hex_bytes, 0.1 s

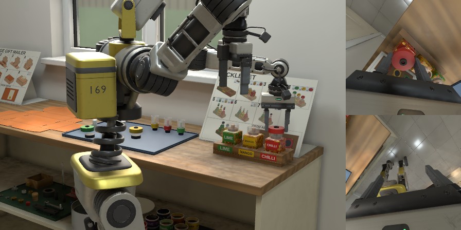R 166 247 1421, 0 100 0, 37 0 -93, 110. L 361 455 1776, 0 100 0, -99 0 11, 55. Base. Camera 1427, 0 23 97, 100 -1 0

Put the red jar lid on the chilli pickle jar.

80080080080080080000080180080C7FF800A448C2800800800
